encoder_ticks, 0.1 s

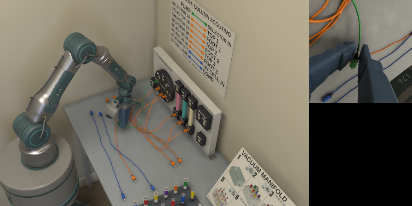R joints -4 40 109 -13 48 -103, 478 -6 35, -28 -18 -94, -84 -43 33, 10. Torso joints 161. Base. Camera -201 -1169 1451, 44 58 -69, 79 -61 0
1998,2503,3294,1905,2596,875,10,161,0,0,2048

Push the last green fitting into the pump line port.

1988,2500,3269,1916,2611,982,2,161,0,0,2048
